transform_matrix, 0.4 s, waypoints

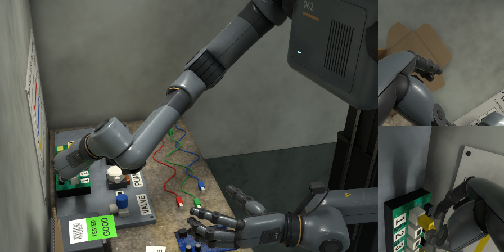R 652 -269 100, -8 -85 -53, 93 12 -34, 10, tips 24 27 124, 25 64 125, 6 43 72, -13 40 64. L 447 137 218, 47 -88 8, -88 -47 -4, 96, tips 17 13 122, 29 -106 123, 6 -107 125, -18 -107 121. Base. Camera 788 773 788, -36 -80 -49, -92 40 2
right matrix: -0.353 0.932 -0.079 0.652 0.517 0.124 -0.847 -0.269 -0.780 -0.340 -0.526 0.100; gripper: 0.010; thumb: 0.024 0.027 0.124; index: 0.025 0.064 0.125; middle: 0.006 0.043 0.072; ring: -0.013 0.040 0.064
left matrix: -0.074 -0.882 0.466 0.447 0.049 -0.470 -0.881 0.137 0.996 -0.042 0.078 0.218; gripper: 0.096; thumb: 0.017 0.013 0.122; index: 0.029 -0.106 0.123; middle: 0.006 -0.107 0.125; ring: -0.018 -0.107 0.121
base: 0.000 0.000 0.000

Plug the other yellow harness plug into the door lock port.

right matrix: -0.212 0.964 -0.161 0.613 0.557 -0.016 -0.831 -0.248 -0.803 -0.266 -0.533 0.147; gripper: 0.011; thumb: 0.017 0.027 0.124; index: 0.025 0.065 0.125; middle: 0.006 0.043 0.075; ring: -0.013 0.040 0.067
left matrix: -0.074 -0.882 0.466 0.447 0.049 -0.470 -0.881 0.138 0.996 -0.042 0.078 0.218
